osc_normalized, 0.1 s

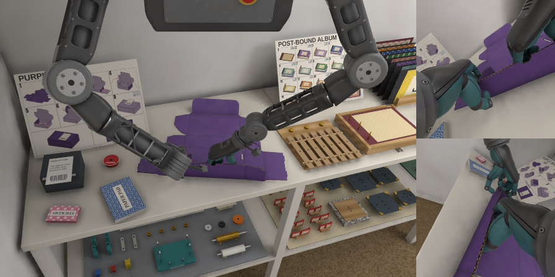R -28 -32 17, -1 2 -100, 7 100 2, 45, tips 17 2 124, 15 80 126, 6 44 74, -10 40 66. L -29 100 37, 20 -1 -98, -98 -4 -20, 12, tips 17 -31 107, 17 -71 108, 6 -44 73, -10 -41 66. Base. Camera -860 83 908, 75 -6 -66, -6 -100 3

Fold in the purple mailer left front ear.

[0.000, 0.000, 0.000, 0.000, 0.000, 0.000, 0.43, 0.000, 0.000, 0.000, 0.002, 0.010, 0.001, 0.000, 0.000, 0.000, 0.000, 0.000, 0.000, -0.016, -0.004, 0.003, 0.002, 0.014, -0.036, 0.78, 0.000, 0.048, 0.000, 0.005, 0.028, -0.004, 0.000, 0.000, 0.000, 0.000, 0.000, 0.000, 0.000, 0.000, 0.000]
